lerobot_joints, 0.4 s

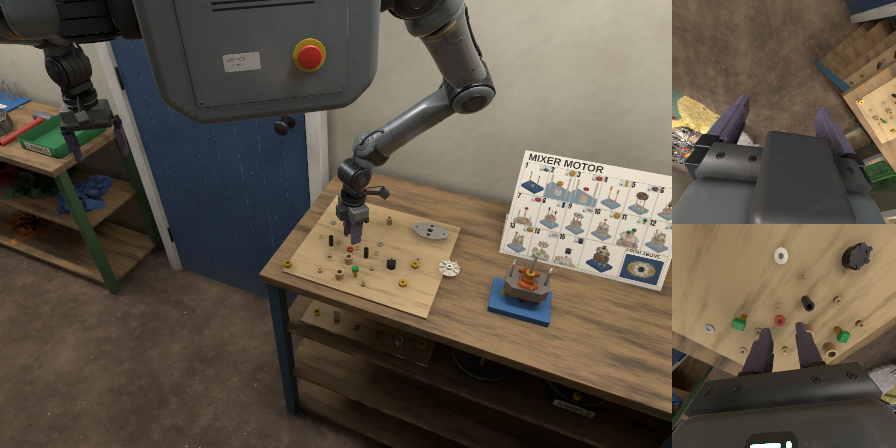R joints 22 40 -85 87 -35 -41 8, 227 -203 73, -1 2 -100, -97 -23 0, 33. L joints 76 80 -100 124 -71 -15 131, 318 389 385, 0 0 -100, 0 -100 0, 94. Torso joints 769. Base. Camera -754 51 995, 74 -16 -66, -22 -98 -1
{"right_j1.pos": 21.7, "right_j2.pos": 40.1, "right_j3.pos": -85.2, "right_j4.pos": 86.5, "right_j5.pos": -34.6, "right_j6.pos": -41.2, "right_j7.pos": 7.6, "right_grip.pos": 35, "left_j1.pos": 76.4, "left_j2.pos": 80.1, "left_j3.pos": -100.3, "left_j4.pos": 123.6, "left_j5.pos": -71.2, "left_j6.pos": -14.9, "left_j7.pos": 131.3, "left_grip.pos": 100, "t1.pos": 768.5, "forward.pos": 0.0, "left.pos": 0.0, "turn_left.pos": 0.0}

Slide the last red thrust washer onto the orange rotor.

{"right_j1.pos": 21.4, "right_j2.pos": 35.4, "right_j3.pos": -86.1, "right_j4.pos": 78.8, "right_j5.pos": -31.5, "right_j6.pos": -39.8, "right_j7.pos": 4.9, "right_grip.pos": 35, "left_j1.pos": 76.4, "left_j2.pos": 80.1, "left_j3.pos": -100.3, "left_j4.pos": 123.6, "left_j5.pos": -71.2, "left_j6.pos": -14.8, "left_j7.pos": 131.2, "left_grip.pos": 100, "t1.pos": 768.5, "forward.pos": 0.0, "left.pos": -0.1, "turn_left.pos": 0.0}
